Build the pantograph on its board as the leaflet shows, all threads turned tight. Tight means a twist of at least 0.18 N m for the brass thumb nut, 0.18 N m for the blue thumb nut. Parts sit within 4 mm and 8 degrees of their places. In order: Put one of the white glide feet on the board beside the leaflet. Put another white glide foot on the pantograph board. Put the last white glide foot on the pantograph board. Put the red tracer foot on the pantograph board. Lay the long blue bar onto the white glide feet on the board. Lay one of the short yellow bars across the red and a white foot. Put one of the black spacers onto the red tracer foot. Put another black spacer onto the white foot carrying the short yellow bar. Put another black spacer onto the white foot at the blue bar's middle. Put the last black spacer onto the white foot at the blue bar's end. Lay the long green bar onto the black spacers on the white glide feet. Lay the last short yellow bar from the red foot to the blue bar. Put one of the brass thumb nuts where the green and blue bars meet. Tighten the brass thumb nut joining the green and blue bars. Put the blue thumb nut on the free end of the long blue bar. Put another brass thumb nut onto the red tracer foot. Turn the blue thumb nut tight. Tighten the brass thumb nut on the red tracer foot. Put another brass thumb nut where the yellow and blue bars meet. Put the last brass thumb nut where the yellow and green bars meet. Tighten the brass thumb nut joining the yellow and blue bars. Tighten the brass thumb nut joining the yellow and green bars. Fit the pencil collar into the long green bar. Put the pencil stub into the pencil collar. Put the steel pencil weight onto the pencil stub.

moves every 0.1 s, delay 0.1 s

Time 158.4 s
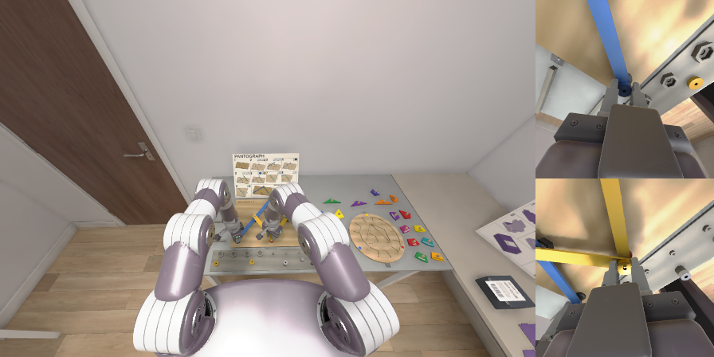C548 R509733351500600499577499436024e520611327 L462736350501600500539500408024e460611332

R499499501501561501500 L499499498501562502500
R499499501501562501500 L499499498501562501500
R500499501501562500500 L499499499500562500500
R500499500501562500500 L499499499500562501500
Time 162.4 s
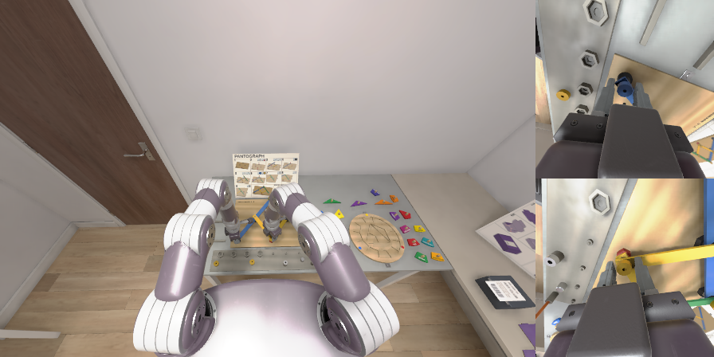C548 R509733352500600500438500578035e520611327 L462736350500600500480500598035e461610332

R501499499500547500500 L501499499500548500500
R501499500500558501500 L500499498500560500500
R500499500500558501500 L500499498500560501500
R500499500500559500500 L500499498500561501500
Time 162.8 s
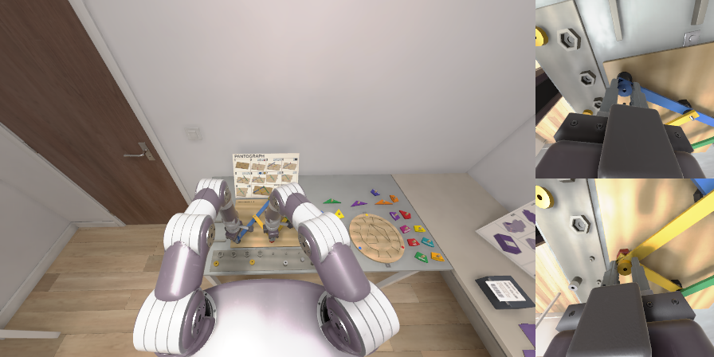C548 R509733351500600500496500600025e520611327 L462736350500600500543500590025e461610332

R500499500500559500500 L500499498500560501500
R500499500500559500500 L500499498499560500500
R500499500500559501500 L500499498499560501500
R500499500500559501500 L500499498500561501500
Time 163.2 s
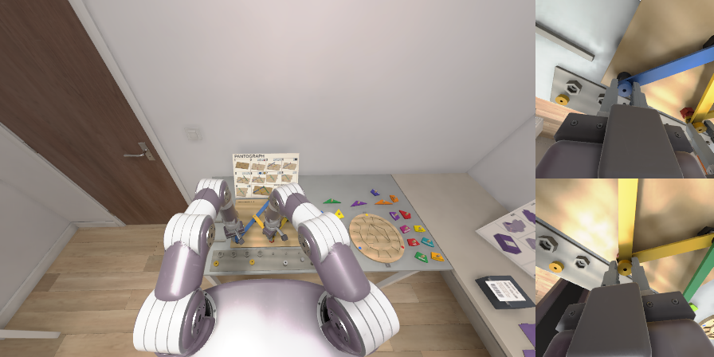C548 R509733352500600500572500570025e520611327 L462736350500600500597500526024e461610332

R500499499500559500500 L500499498500561501500
R500499499500558500500 L500499499500560500500
R500499499500558501500 L500500499500560501500
R500499499500559501500 L500500499500561501500
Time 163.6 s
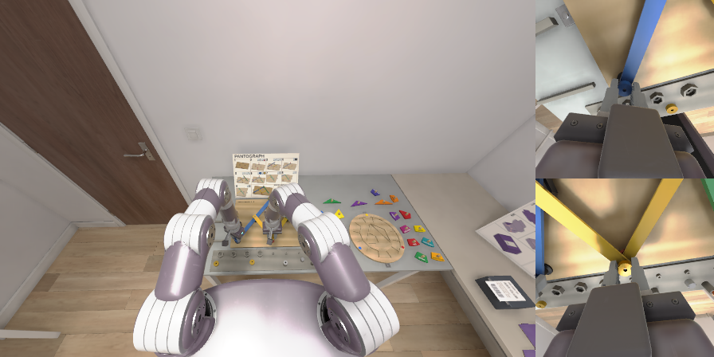C548 R509733352500600500600500493024e520611327 L462736350500600500582500443024e461610332

R499499499500559501500 L500500499500560500500
R499499499500559501500 L500500499500560500500
R499499499500559501500 L500499498501557500500
R499499499500559501500 L500499498501537500500
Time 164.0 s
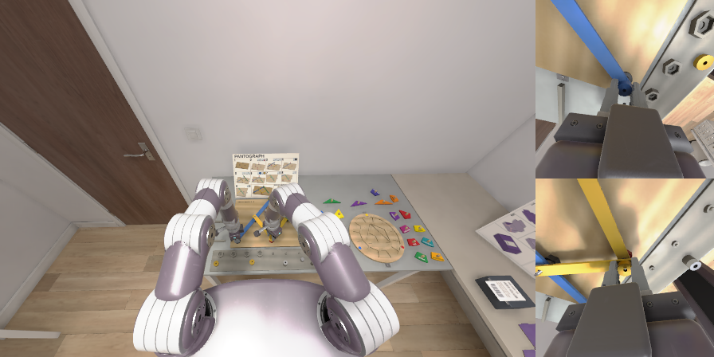C548 R510733352501600500562499421024e520611327 L462736350500600500512500401024e460611333

R499499500501555501500 L500499498500516500500
R498499500501536501500
R498499500501516501500
hold
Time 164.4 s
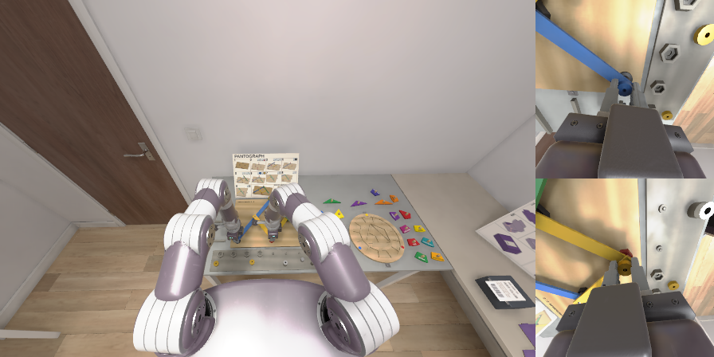C548 R510733351500600500505500400024e520611327 L462736350501600500490500400024e460611332

hold
R499499500500501500513 L500499498500502500513
hold
L500499500
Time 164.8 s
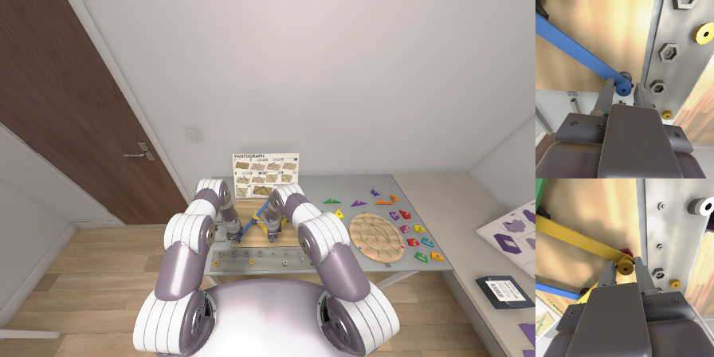C548 R509733352500600500504500400037e520611327 L462736349501600500489500401037e460611332

R500499499
hold
hold
R501489499 L501489499
R499479497500498500500 L499480497500497501500
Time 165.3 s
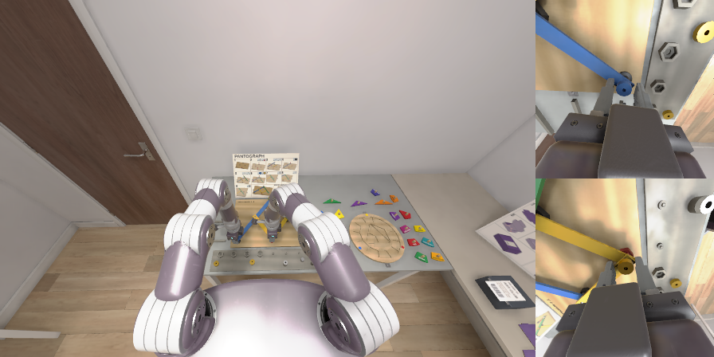C548 R509733352500600500503500400037e520611327 L462736350501600500488500401037e461611332

R492479489500484500500 L493480489500484500500
R484487479500469500500 L486487480500470500500
R479494474500462500500 L480494474500462500500
R477499472500461500500 L478499472500460500500
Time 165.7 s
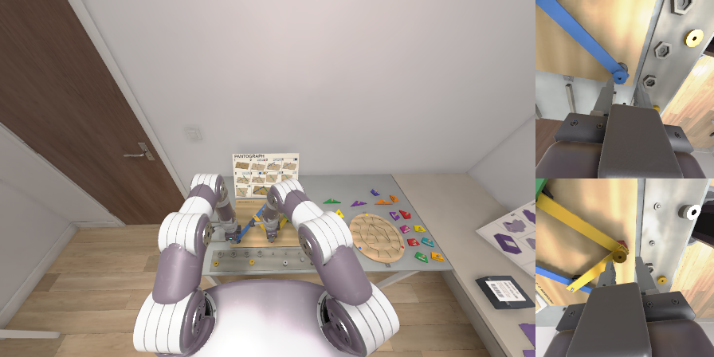C548 R506726348500600500525500403037e517603325 L459729346500600500510500400037e458603332

R477506472500461500500 L478504472500460500500
R478511473500461500500 L479506472500461500500
R479513473500460500500 L480508471500461499500
R479512473500461500500 L480508472500461499500
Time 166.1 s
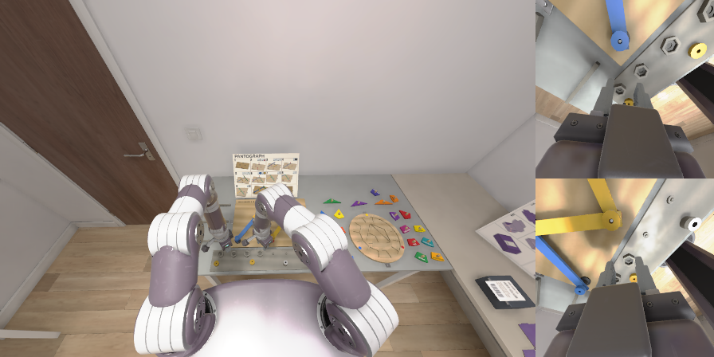C548 R497729337500600500573500432037e509604319 L450731335500600500562500422037e451603329

R478512473500461500500 L480508472499460500500
R479512474500462500500 L480508473499461500500
R483509479500468501500 L484507478500468500500
R488507484500477501500 L489506485500477501500
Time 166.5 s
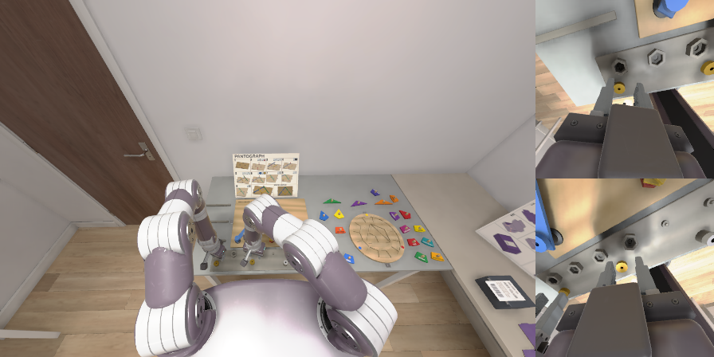C548 R488734326501600501598500482037e500609312 L442734324501600500595499467037e441607327

R494503491500488500500 L495503491500488501500
hold
hold
hold
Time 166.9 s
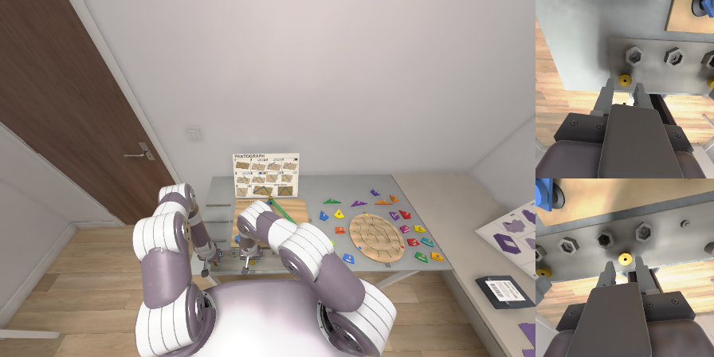C548 R484736322500600501600500503037e497611310 L439736319500600500599500489037e437609325

hold
R501513499 L501512500e498514508
R501525499 L501524500
R502521499 L502521499
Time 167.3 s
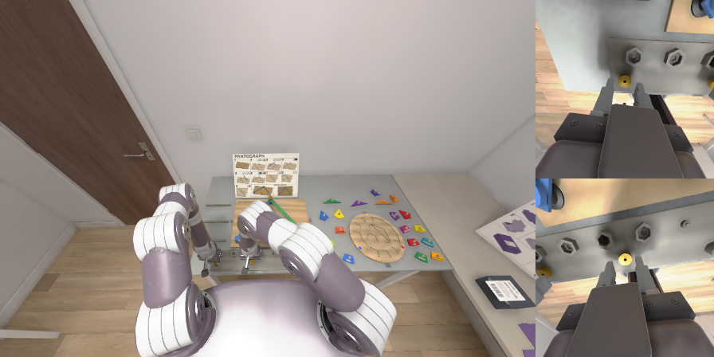C548 R484737322500600501600500503037e497612310 L438737320500600500599500488037e436610327

R500507501500500501500 L501507501
hold
L501499498
hold
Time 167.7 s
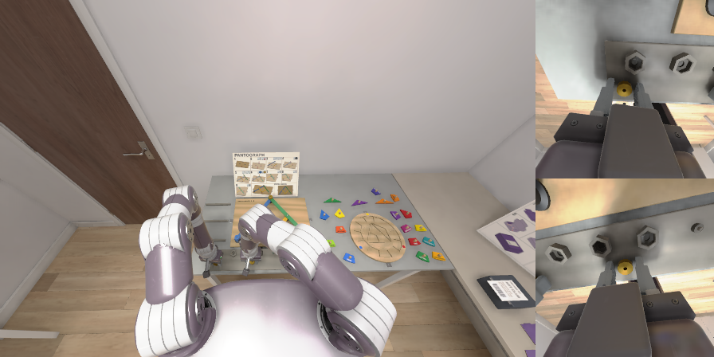C548 R485741322500600500600500503037e497616310 L439741320500600500599500488037e437614327

R501499499500500500463 L501499499500500500463
hold
hold
hold
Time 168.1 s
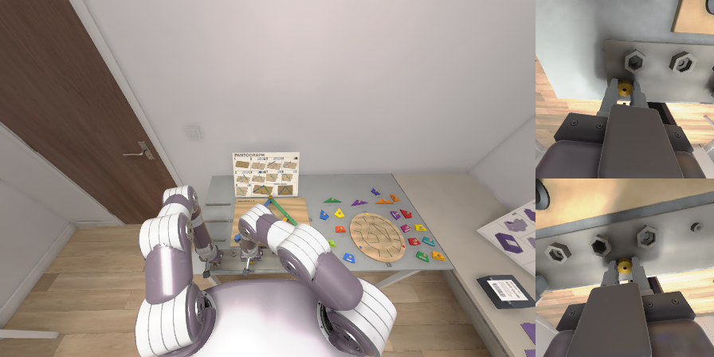C548 R485741322500600500600500503026e497616310 L439741320500600500599500488025e437614328

hold
hold
R501494499 L500493499
R502487501500496500500 L502487501500496500500
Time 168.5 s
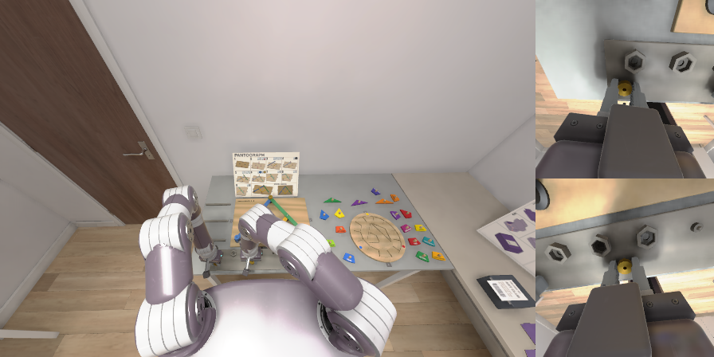C548 R485741322500600500600500503026e497616310 L439741320500600500599500488024e437614328

R511477512500478500500 L511479513500479500500
R521471524500458500500 L521474525500461500500
R528471534500447500500 L528475536500451500500
R531475538501444499500 L531480538500449499500
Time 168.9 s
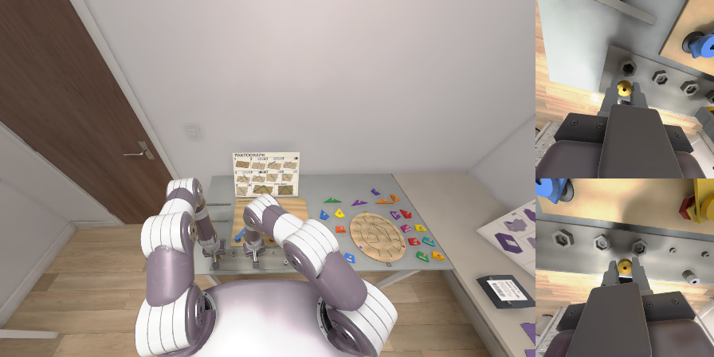C548 R490732329499600500591501541026e502608314 L444732327499600500597501525024e443606329

R532478539501444499500 L531483540500448499500
R532480539501444499500 L530485541500448499500
R533487539501444499500 L531490542501449499500
R534495541501444499500 L532495543501449500500
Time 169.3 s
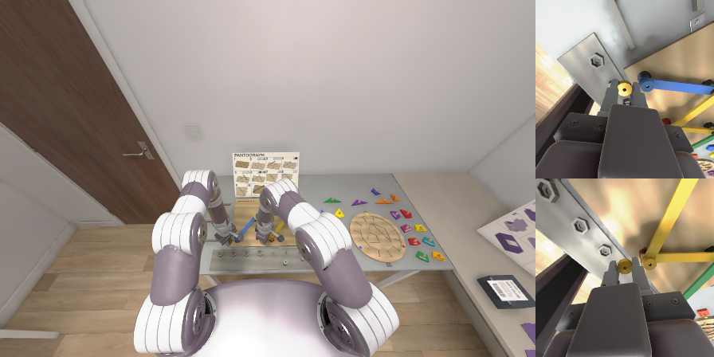C548 R502723345499600500534500594026e513601322 L456726343500600499554500584024e455600331

R535499542501444499500 L533497543500448500500
R535500543501444499500 L533497543500448500500
R534500543501445499500 L533496541501449499500
R534501542501444500500 L532495541501449499500
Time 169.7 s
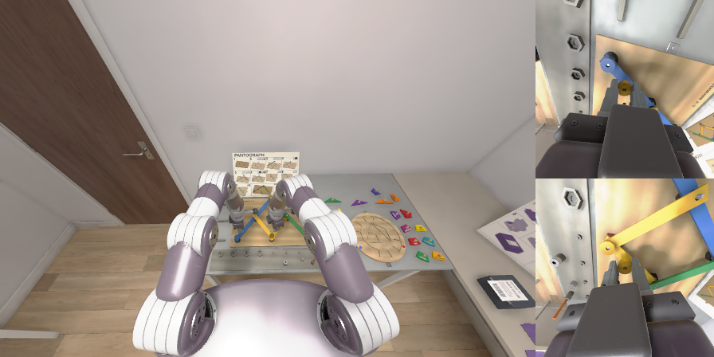C548 R515723362500600499456500590026e525603329 L469725361500600499484501599024e465603333

R534502542501444500500 L532495541501448499500
R533502540501446500500 L530497540501450500500
R527503533501455499500 L524501532501458500500
R519504523502467499500 L517503521501470500500
